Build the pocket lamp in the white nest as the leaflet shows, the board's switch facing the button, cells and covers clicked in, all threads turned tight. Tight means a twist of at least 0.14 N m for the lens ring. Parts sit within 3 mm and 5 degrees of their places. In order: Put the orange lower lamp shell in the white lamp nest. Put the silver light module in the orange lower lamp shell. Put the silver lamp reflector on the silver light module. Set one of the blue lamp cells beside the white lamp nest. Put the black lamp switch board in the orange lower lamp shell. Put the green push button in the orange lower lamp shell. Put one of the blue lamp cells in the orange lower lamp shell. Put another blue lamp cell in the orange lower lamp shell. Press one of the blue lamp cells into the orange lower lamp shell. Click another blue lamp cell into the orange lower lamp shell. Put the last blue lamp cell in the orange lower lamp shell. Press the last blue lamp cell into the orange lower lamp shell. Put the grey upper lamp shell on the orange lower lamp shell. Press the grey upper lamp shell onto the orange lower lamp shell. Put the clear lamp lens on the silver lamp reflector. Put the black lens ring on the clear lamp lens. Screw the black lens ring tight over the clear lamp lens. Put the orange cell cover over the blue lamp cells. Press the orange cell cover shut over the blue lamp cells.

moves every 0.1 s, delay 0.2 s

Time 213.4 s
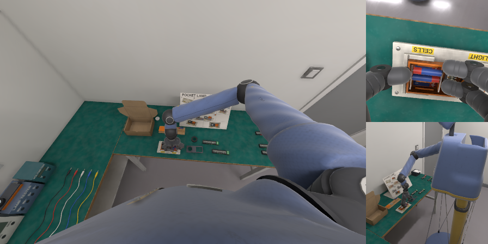C555 R478728345498600501400498503040t500467659i515530659m485531660e578607369 E495555

R500500505500510500500
R499500502500506500500
R499499500
hold
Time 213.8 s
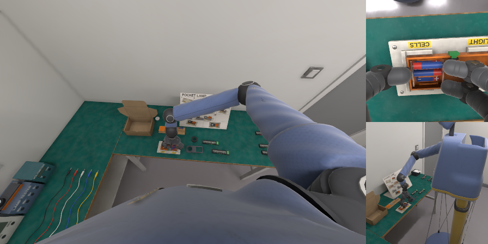C555 R478728347498600501402498520040t500468659i515530660m485531660e579608368 E495555

hold
R500501499
R500503499
R500503499
R499501499
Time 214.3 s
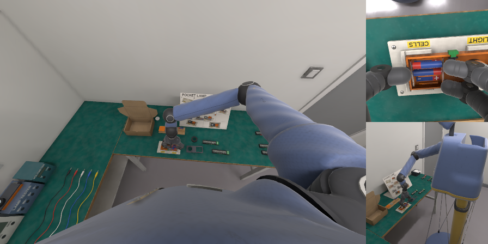C555 R478728347498600501402498521040t500468659i515530660m485531660e580609368 E495555

R499500499
hold
hold
hold
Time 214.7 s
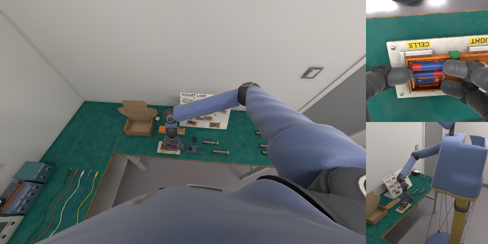C555 R478730347498600501402498521040t500468659i515530660m485531660e580610367 E495555

hold
hold
R499498498
R499498498500500499500t500501500
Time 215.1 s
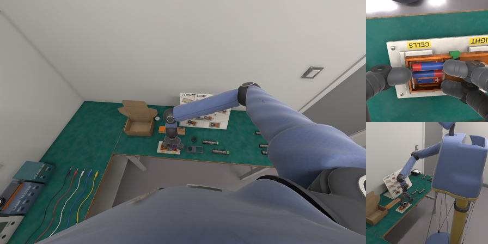C555 R478730347498600501402498521040t500468659i515530660m485531660e580610367 E495555

Rt500504499i500498500m500498500
Rt500502500
R499500499t500504498i500497499m500496499
R499502499t500508497i500493498m500493498
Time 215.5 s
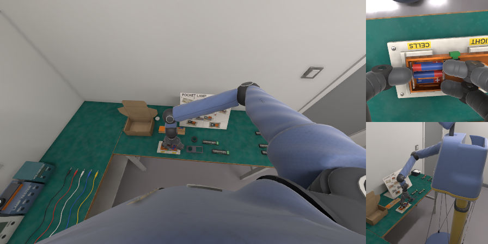C555 R478729347499600500402499520037t500470658i515529660m485530660e579609368 E495555

Rt500500501i500500501m500500501
R499501499t500499501m500502501
R499502499
hold
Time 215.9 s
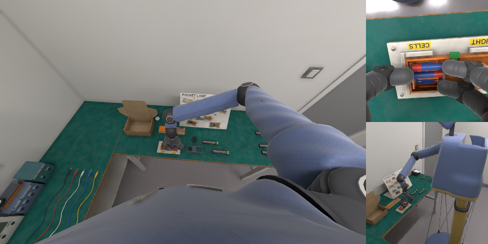C555 R478730347499600500402499520034t500471658i515529660m485526660e579610368 E495555

hold
Rt500502499i500499500m500498499
Rt500507497i500495499m500494498
Rt500512495i500492497m500491496
Rt500513495i500490497m500491497
Ri500489497
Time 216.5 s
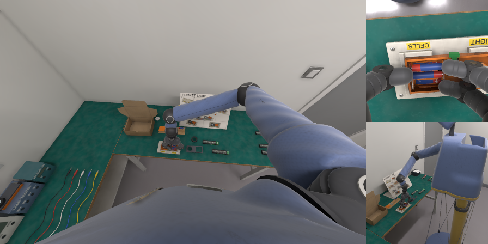C555 R478730347499600500402499521035t500470658i515528659m485526659e579610368 E495555

hold
Rt500513494i500487496m500498500
hold
hold
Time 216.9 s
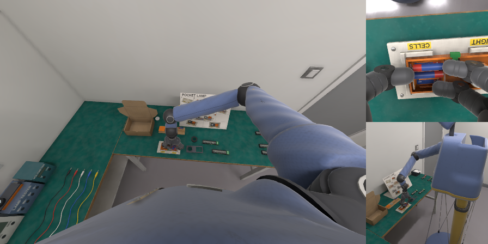C555 R478730347499600500402499520029t500472659i515530660m485518656e579610368 E495555

R499502499t500512495i500488497
Rt500510496i500489497m500501501
R500503499497501500500t500509496m500502501
R500503500495501500500t500508496i500491497m500503501
R500503500494500500500t500507497i500491498m500503501
R499502500493500500500t500506498i500492498m500503501
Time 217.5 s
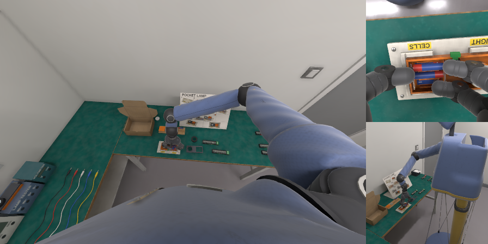C555 R479730347498600497402499521029t500472659i515530660m485518657e580610367 E495555

R499502500493500500500t500507497i500489497m500501500
R499502500493500500500t500508497m500499500
R499502500494500501500t500510496i500487495m500497499e502499500
R499501500494500501500t500511496i500486495m500496499
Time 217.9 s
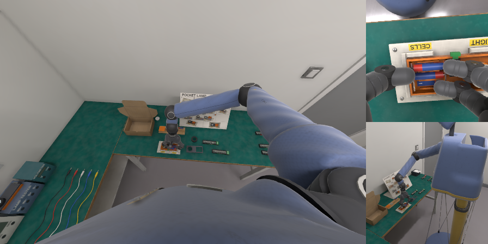C555 R479730347498599488402501521030t500473658i515530660m485520658e581610367 E495555

R499501500493500501500
R498501500493500501500t500511496i500484494
Rt500510497i500486495
Rt500508497i500487495m500501500
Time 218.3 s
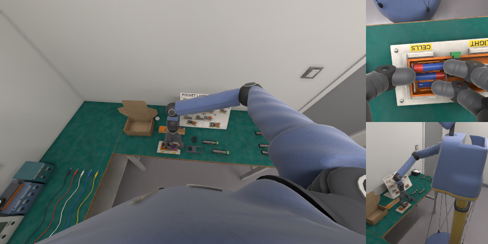C555 R479730347497597477402502521028t500473658i515531661m485517657e582610367 E495555

R498501499t500507498i500488495m500502501
Rt500506498i500489495m500503501
Rt500505499i500490496m500503501
Rt500504499m500503501
R498501499499500500500i500489496
R499501499497500501500t500505499i500488495m500500501
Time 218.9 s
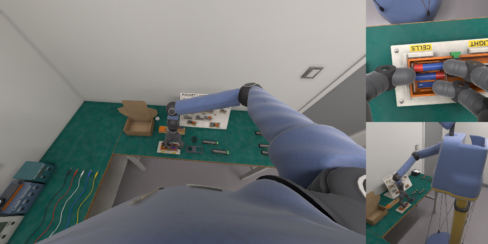C555 R479730347497597475402502521029t500473658i515531661m485519658e582610367 E495555

R499501499494500501500t500507498i500487494m500498499
R500501500493500501500
R500501499494500501500t500508498i500487494
R500501499496500500500
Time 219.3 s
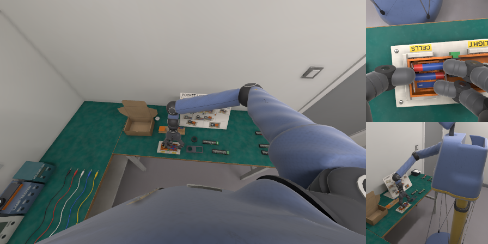C555 R479730347497596471402503521030t500473658i515530661m485520658e582610367 E495555

Rt500507498
hold
Ri500488495m500501501
Rt500506498
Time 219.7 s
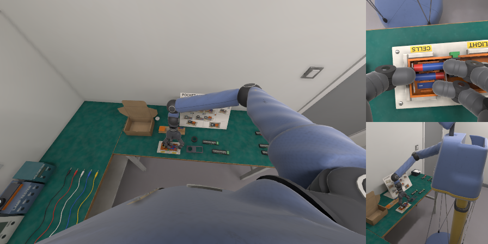C555 R479730347497594465402504521029t500473659i515530661m485519657e581611367 E495555

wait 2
R500500498t500505499e500496502
Ri500489495m500502501e499492504
R500499499e498490505
R499498499e499491504
R500498498t500505498e500493503
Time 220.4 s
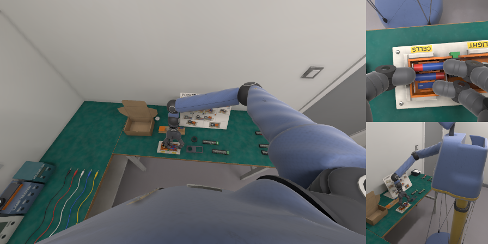C555 R479730347496594465402504521029t500473659i515530661m485519658e581609368 E495555

R500497499t500504498e501497501
R499497499t500505498
R499497499
hold
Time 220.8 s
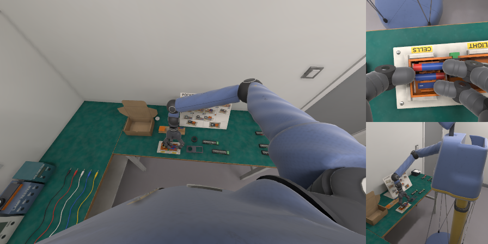C555 R479729347496594465402504521030t500472660i515529660m485520658e581606369 E495555

Rt500506497i500490496
hold
hold
R499495499501493503500
R499490498503486505500
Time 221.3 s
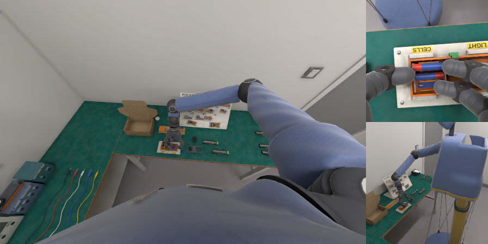C555 R479729347496593465402504521030t500472660i515529660m485520658e581606369 E495555

R499491498504478508500
R499496497505470510500
R499498497506466511500e497485506
R498497497506466511500
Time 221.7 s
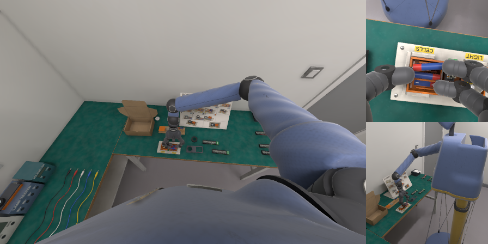C555 R479726347496595468400494494030t500472660i515529660m485520658e581603370 E495555

R499498497506466510500
R499498497506466509500
R499498497506466509500e495485506
R499499497506465509500
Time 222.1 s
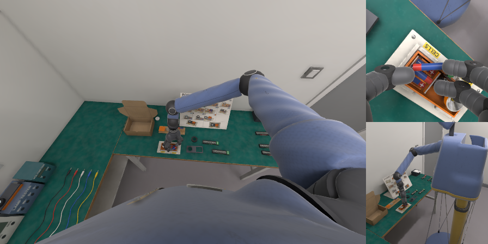C555 R479726346496597474420482443030t500472660i515529660m485520658e579597373 E495555

R498499497506465508500
R498499497506465507500
R498498497505465507500
R499499497506466506500e492486505
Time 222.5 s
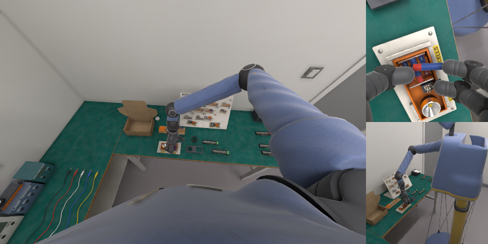C555 R478725345496598481463481409030t500472660i515529660m485520658e576591375 E495555

R499499497506465505500
R499499497506464505500
R499499497506465505500
R499499497506465504500e487486504
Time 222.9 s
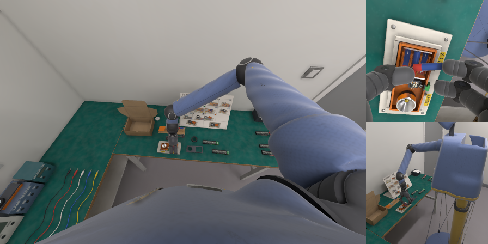C555 R478725344496599487518488402030t500472660i515529660m485520658e572585377 E495555

R499499496506465503500
R498499497506464503500
R499500497506464502500e490493502
R498500497506465501500e497503500
